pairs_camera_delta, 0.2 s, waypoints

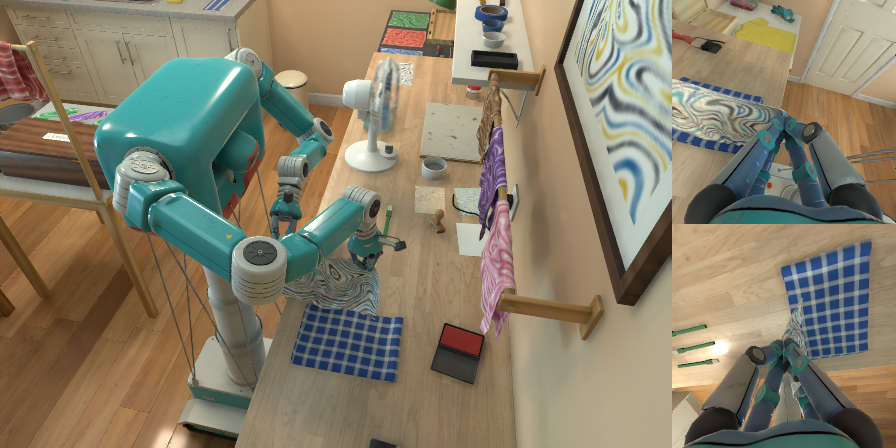R 79 98 1176, 13 66 74, -94 32 -13, 2, tips 0 -7 126, 8 0 128, 0 9 126, -4 0 127. L -141 58 1218, -13 95 -27, -60 -29 -75, 0, tips 0 6 125, 7 0 128, 0 -6 124, -7 0 128. Base. Camera 2011, -1 -73 -69

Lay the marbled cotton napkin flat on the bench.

R: position x=+1 y=+4 z=+11 grip=-2 thumb thumb_x=+0 thumb_y=+17 thumb_z=-10 index index_x=-27 index_y=+0 index_z=-15 middle middle_x=+0 middle_y=-24 middle_z=-15 ring ring_x=+24 ring_y=+0 ring_z=-13 | L: position x=+1 y=+4 z=+11 rotation rx=+0.0 ry=+0.0 rz=+0.1 thumb thumb_x=+0 thumb_y=-16 thumb_z=-10 index index_x=-26 index_y=+0 index_z=-15 middle middle_x=+0 middle_y=+20 middle_z=-13 ring ring_x=+26 ring_y=+0 ring_z=-15 | base forward=+0 left=+0 turn_left=+0.0
